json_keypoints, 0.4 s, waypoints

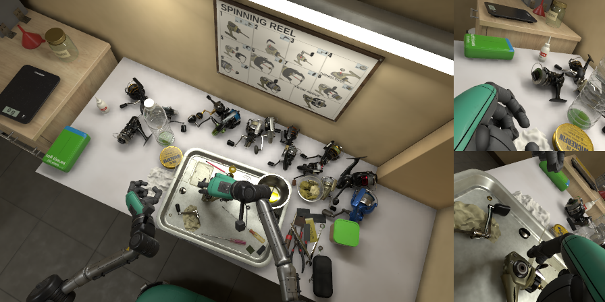R 604 34 36, 9 14 -99, -7 99 14, 94, tips 15 -7 124, 24 101 126, 6 101 125, -10 40 66, -22 39 60. L 543 232 110, 79 -7 -61, -9 -100 0, 9, tips 17 -30 106, 18 -64 108, 7 -43 74, -10 -40 66, -22 -39 60. Base. Camera 399 -78 1039, 34 12 -93, 35 -94 0
{"right": {"points": [594.0, 16.8, 154.2, 608.5, -22.3, 28.2, 600.3, 89.9, 43.5], "thumb": [14.7, -7.2, 124.5], "index": [23.5, 101.3, 125.8], "middle": [6.4, 101.4, 125.3], "ring": [-9.9, 40.1, 66.1], "little": [-21.7, 39.0, 59.9]}, "left": {"points": [448.8, 240.5, 183.3, 542.0, 217.3, 110.0, 544.6, 246.1, 109.9], "thumb": [17.3, -29.6, 106.3], "index": [17.6, -64.0, 107.6], "middle": [6.6, -43.0, 73.8], "ring": [-9.9, -40.1, 66.0], "little": [-21.6, -38.7, 59.8]}, "base": [0.0, 0.0, 0.000]}

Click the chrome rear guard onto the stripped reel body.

{"right": {"points": [595.1, 17.8, 143.8, 609.9, -22.0, 17.8, 601.7, 91.4, 33.2], "thumb": [14.9, -8.0, 124.3], "index": [24.0, 101.5, 125.5], "middle": [6.4, 100.8, 125.3], "ring": [-10.1, 40.2, 65.7], "little": [-21.2, 39.8, 59.6]}, "left": {"points": [448.9, 240.6, 183.2, 542.0, 217.0, 109.8, 544.7, 246.5, 109.7], "thumb": [17.3, -29.0, 107.4], "index": [17.3, -64.7, 107.5], "middle": [6.6, -42.8, 73.6], "ring": [-9.9, -40.0, 65.9], "little": [-21.4, -38.7, 59.8]}, "base": [0.3, -0.3, 0.000]}
